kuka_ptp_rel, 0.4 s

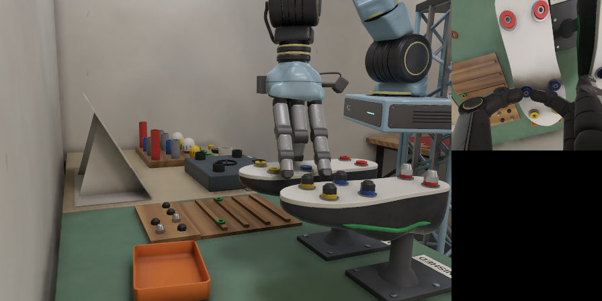R joints -24 33 33 116 -26 37 -22, 425 461 173, -1 5 -100, -9 99 5, 11, tips 0 -19 158, 30 107 171, 0 16 160, -30 106 171. Torso joints 541. Camera 526 1162 316, 2 -98 -18, -100 -3 1

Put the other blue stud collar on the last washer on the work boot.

GRIP(11.9)
SET_thumb({thumb_x 0.0, thumb_y -4.0, thumb_z 1.3})
SET_index({index_x 0.0, index_y -6.4, index_z 4.5})
SET_middle({middle_x 0.0, middle_y 5.4, middle_z 2.3})
